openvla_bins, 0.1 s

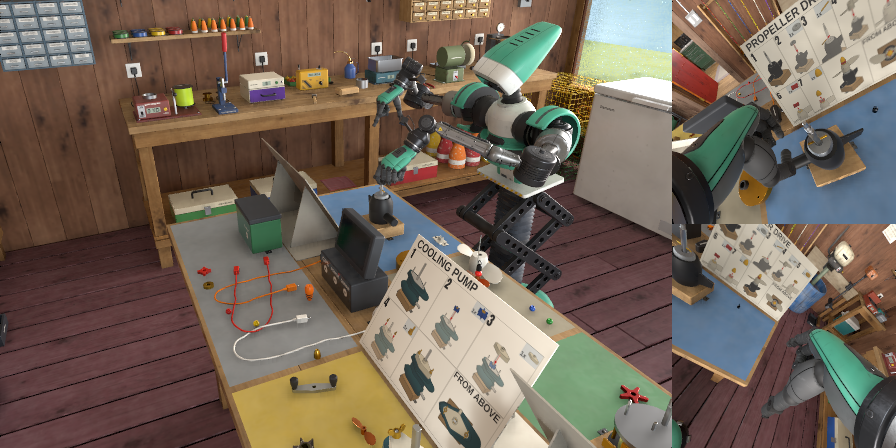R 200 -392 1993, 1 89 46, -92 20 -35, 72, tips 15 -12 123, 15 106 124, 6 44 74, -10 40 66, -22 39 59. L 167 -123 1637, -5 83 56, 90 -21 39, 10, tips 17 -29 106, 17 -64 108, 6 -43 74, -10 -40 66, -22 -39 60. Base. Camera 1657, -1 -89 -46

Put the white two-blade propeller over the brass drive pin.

128 128 128 128 128 128 190 128 128 128 128 128 128 128 128 128 128 128 128 128 128 128 128 128 128 128 128 128 26 128 128 128 128 128 128 128 128 128 128 128 128 128 128 128 128 128 128
